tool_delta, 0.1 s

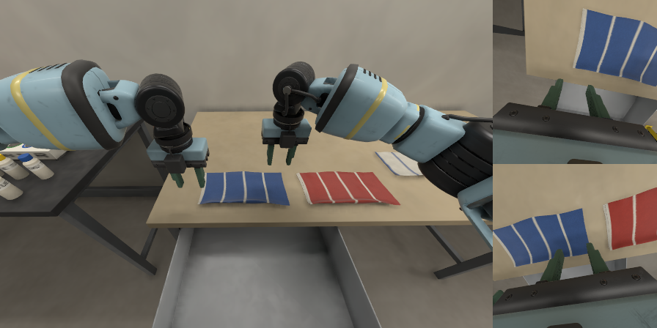R 95 317 355, -1 100 0, 100 1 1, 44. L -141 319 273, 0 100 0, 100 0 0, 44. Base. Head 0 43. Camera 1288, 0 68 73, 100 0 0

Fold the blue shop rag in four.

R504497501500500500503 L501507503 B500500500 E500501
